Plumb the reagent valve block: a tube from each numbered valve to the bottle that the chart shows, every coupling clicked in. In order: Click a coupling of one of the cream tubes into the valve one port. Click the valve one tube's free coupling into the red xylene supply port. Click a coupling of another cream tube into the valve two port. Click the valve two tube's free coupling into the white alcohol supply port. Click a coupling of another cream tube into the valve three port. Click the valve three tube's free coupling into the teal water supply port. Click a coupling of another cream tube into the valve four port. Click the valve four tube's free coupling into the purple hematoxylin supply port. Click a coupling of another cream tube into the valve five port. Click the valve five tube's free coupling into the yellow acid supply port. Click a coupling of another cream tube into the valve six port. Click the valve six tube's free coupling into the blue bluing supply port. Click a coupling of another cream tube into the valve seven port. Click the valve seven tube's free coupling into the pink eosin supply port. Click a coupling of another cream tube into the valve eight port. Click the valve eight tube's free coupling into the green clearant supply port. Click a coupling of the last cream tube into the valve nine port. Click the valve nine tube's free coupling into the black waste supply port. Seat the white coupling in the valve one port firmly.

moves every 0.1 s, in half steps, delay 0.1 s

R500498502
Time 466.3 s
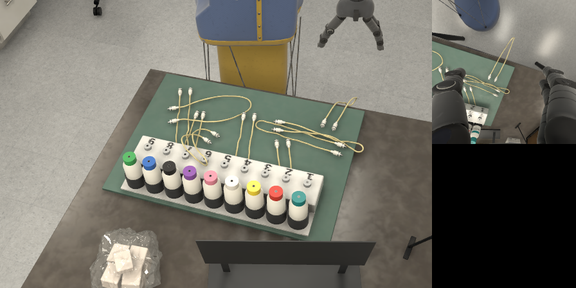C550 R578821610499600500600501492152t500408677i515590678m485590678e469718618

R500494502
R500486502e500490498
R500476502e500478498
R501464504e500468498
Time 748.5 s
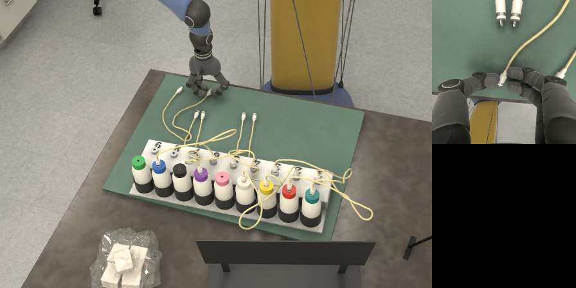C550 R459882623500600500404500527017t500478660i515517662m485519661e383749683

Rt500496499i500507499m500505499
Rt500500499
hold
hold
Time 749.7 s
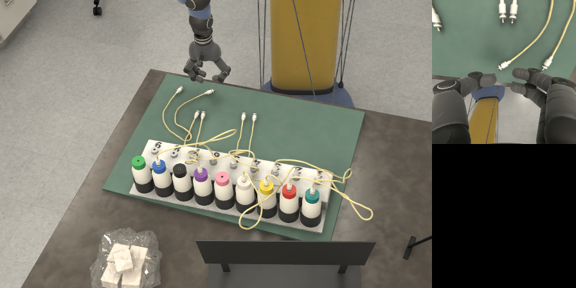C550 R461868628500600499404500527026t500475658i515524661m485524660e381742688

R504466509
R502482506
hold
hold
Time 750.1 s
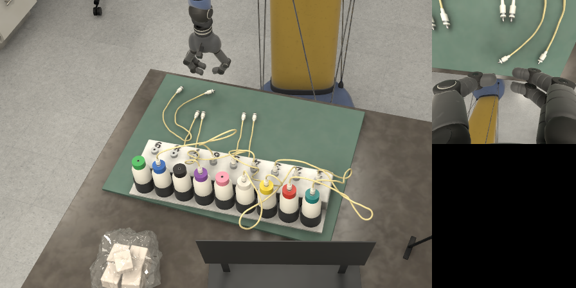C550 R461862629500600499404500527026t500475658i515524661m485524660e380740690

R499504498500510500500
R495512493500520500500
R494514492500526500500
R495512493500532500500
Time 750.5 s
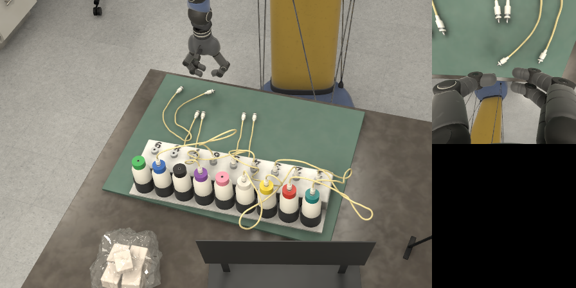C550 R460864628500600500408500539026t500475658i515524661m485524660e380741690

R495512493500540500500e501510497
R494514492500544500500e499510498
R494516492500548500500e499516498
R493518494500550500500e498516501
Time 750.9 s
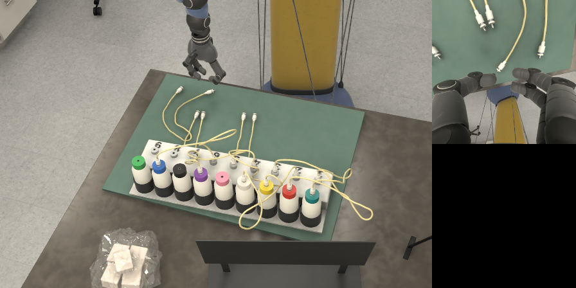C550 R458868626500600500423500563026t500475658i515524661m485524660e380742689

R496520495500550500500
R496518495500546500500
R498516496500540500500
R499516498500534500500
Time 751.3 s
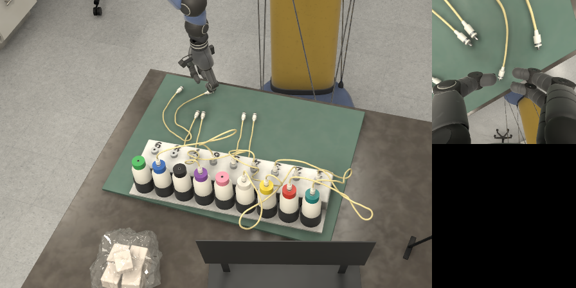C550 R457872625500600501451500587026t500475658i515524661m485524660e380746688

R499522498500526500500
R499528498498516501500
R500530500
R501526502e502510495
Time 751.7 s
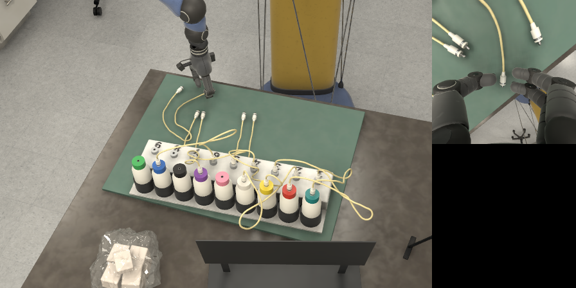C550 R456878624500600500466500594026t500475658i515524661m485524660e381750687

R503520501500500500500
R503516501t500505500i500495499m500496500
R502514504i500494499m500495500
R502508504t500505500m500495500
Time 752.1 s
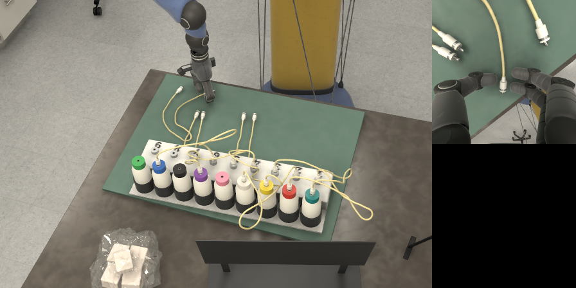C550 R456884624500600501466499594020t500478658i515521660m485521660e381752686

Rt500503500i500495500m500495500
Rm500495500
Rt500503500i500496500m500495500
Rt500503500i500496500m500495500
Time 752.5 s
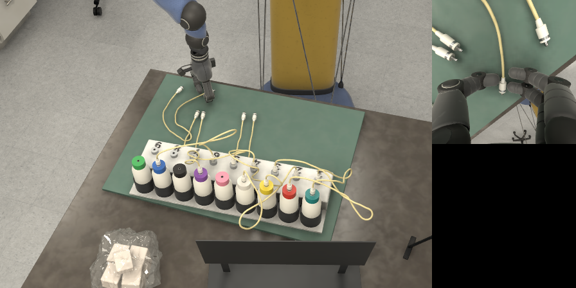C550 R456884624500600500466500594013t500481658i515517660m485516660e381752686

R503502501t500504500i500496500m500495500
Ri500496500
R503500503t500504501i500496501m500501501
Rt500499500i500496500
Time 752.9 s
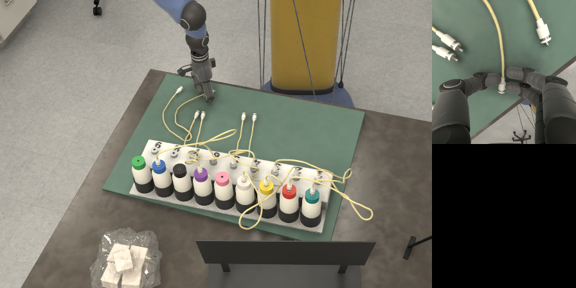C550 R456884624500600500466500594007t500484659i515512660m485513660e381752686

Ri500496500m500501500
R502500504i500495500
Rt500502500i500499500m500499500
R503498501t500506498i500498499m500496499
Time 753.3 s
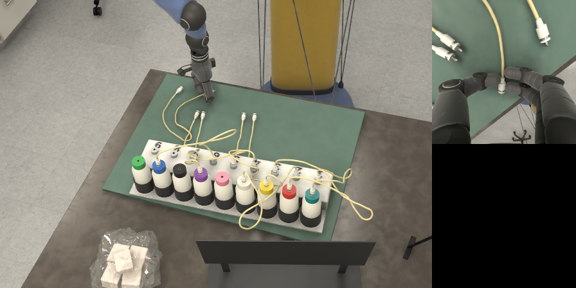C550 R456884624500600500466500594006t500483658i515509660m485514660e381752686

Rt500509496i500496497m500493497
R503496501t500509496i500494497m500492497
R501490502
R500484500t500506497i500496498m500493497
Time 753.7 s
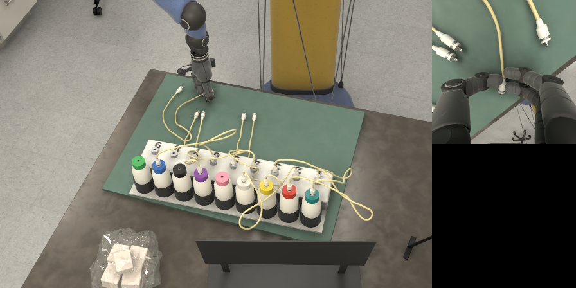C550 R456884624500600501466500594001t500487657i515508659m485513660e381752686

R497476499t500504498i500498499m500495498
R496468500t500503499i500499500
R493460499
R490458498
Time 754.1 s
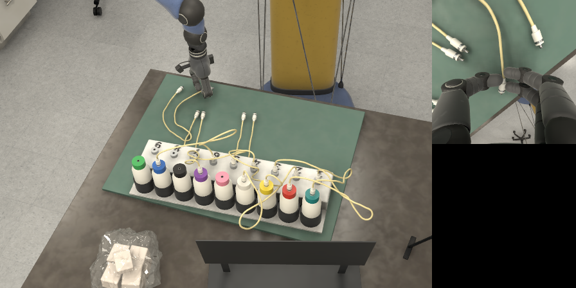C550 R455878623500600500466500594002t500486658i515508660m485513660e380750687

R495472498
R500490500
hold
hold
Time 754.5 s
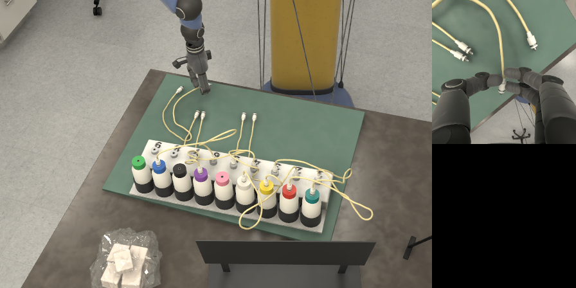C550 R453874623500600500466500594002t500486658i515509660m485513660e379748689

hold
R503480492t500505498i500497498
R502462480t500506497i500496497m500494497e505482496
R501448467e508472492
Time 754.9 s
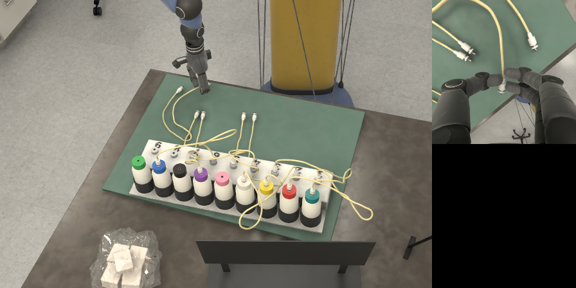C550 R453872621500600500466500594002t500487658i515509660m485513660e380747689

R500438459498506501500m500493497e509472492
R500434450494522501500i500496498
R498436446487538501500
R499446452485548500500t500506497i500495498
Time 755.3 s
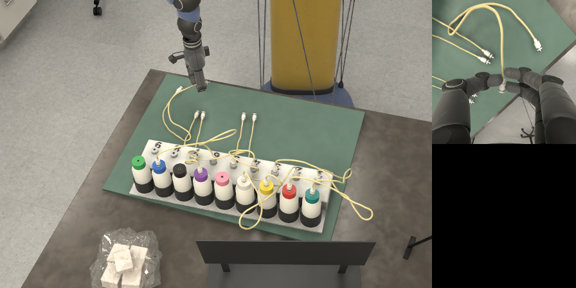C550 R453859611500600497478503597001t500487658i515508660m485513660e382741687

R501460462481554497500t500508496i500494497m500492496
R502470469481556495500t500509495i500493496m500491495e488502518
R500476476480554494500t500510494i500492495m500489495e492500517
R501478478480554494500t500511493i500491495m500488494
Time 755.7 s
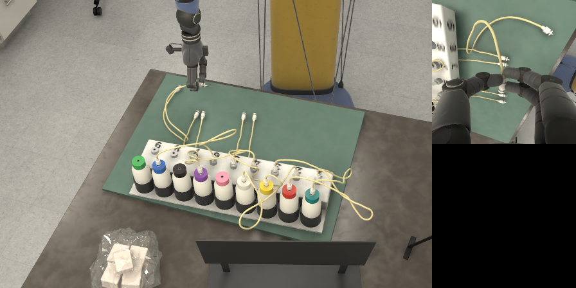C550 R452851602499599484519516597000t500487658i515507660m485513660e381740689

R501480478480554489500t500513492i500491494m500487493
R503482477481554486500
R502484480481554486500
R501484478478552485500
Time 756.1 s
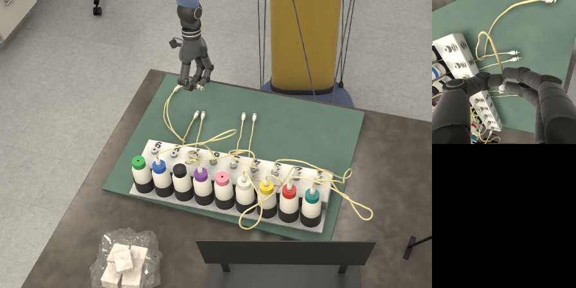C550 R452847595496595469562527574000t500488658i515507659m485513660e378742693

R501486478479552483500i500491495e485512522
R501486478479552481500e488512518
R503486477478550479500e488516518
R502490480479550476500e485522522
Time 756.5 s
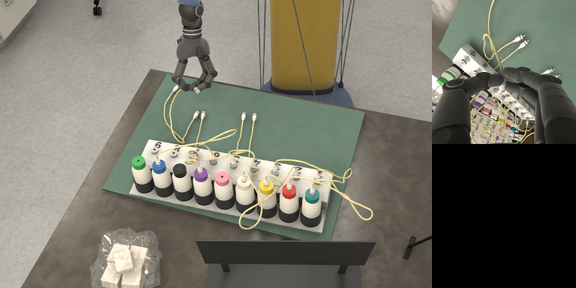C550 R452845590495590457586526544000t500488658i515507660m485513660e377743695

R501490478478548475500e488520518
R501490478477548473500
R501490478477546473500
R502492480476544471500
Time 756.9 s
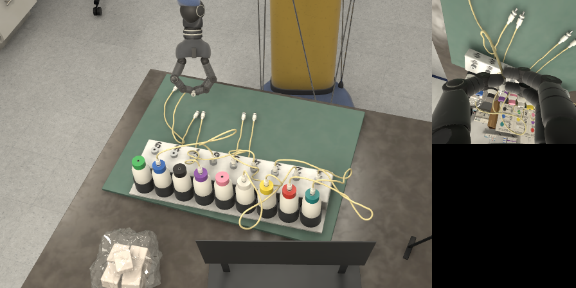C550 R452843584494583445599511505000t500488658i515506660m485512660e375746698

R502494480478544468500
R501494478477544467500
R501494478477542467500e490526517
R502496480476540465500e489526520
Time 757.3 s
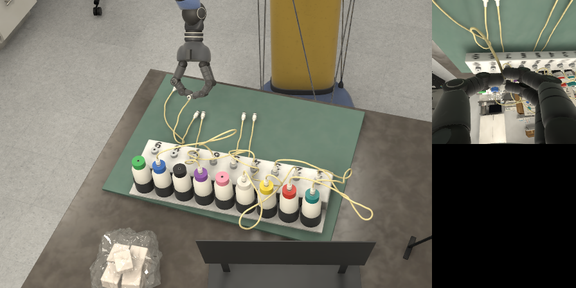C550 R451842579492575434595485471000t500488658i515506660m485512660e374752700

R502496480475538463500e486532523
R502498480477536462500e487534521
R500498480476536460500e487532521
R500500480475534458500e490536526
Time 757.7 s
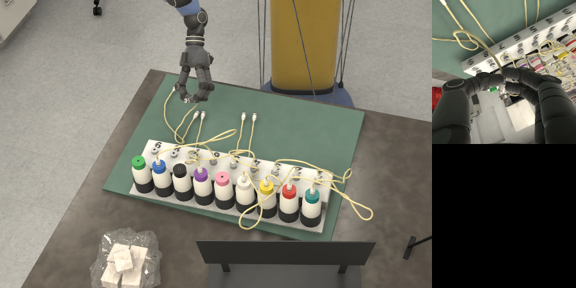C550 R451842572491564424570449449000t500488658i515506659m485512660e372758703

R502502480475532458500e493538525
R502502480475532458500e491540519
R500500480475530457500e493538523
R501504482474528455500e493542523
